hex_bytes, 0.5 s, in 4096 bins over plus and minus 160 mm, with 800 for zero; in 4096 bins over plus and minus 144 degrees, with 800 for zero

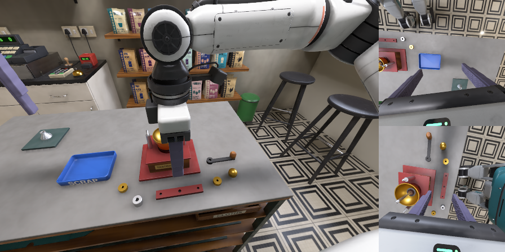R -32 285 231, 0 100 0, 16 1 -99, 67. L -413 169 251, 0 100 0, -94 0 -35, 128. Base. Camera 434, 0 63 78, 100 0 0

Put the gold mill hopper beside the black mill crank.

7203345827FF8007FF2F4800800800800800800000800800800
